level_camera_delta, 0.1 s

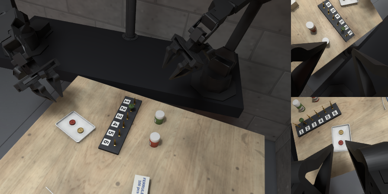R -248 557 519, 54 79 -29, -50 2 -87, 27. L 117 486 597, -49 86 -15, -35 -3 94, 55. Camera 680, 6 72 70, 100 -8 0

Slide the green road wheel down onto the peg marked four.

R493497506500500500500 L480507494502509488495
